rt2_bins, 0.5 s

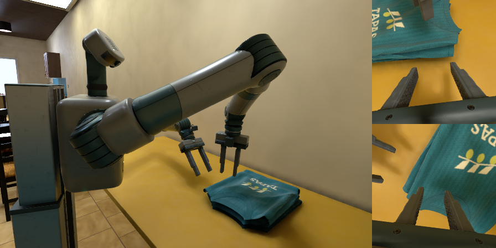R 561 -57 941, -1 4 -100, 67 -74 -4, 44. L 504 69 895, 24 -60 -76, -93 -37 0, 71. Base. Camera 109 -759 1293, 33 93 -18, 94 -33 3

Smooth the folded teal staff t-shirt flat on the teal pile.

0 117 150 107 122 125 79 166 128 128 128 128 128 128 114 128 128 128
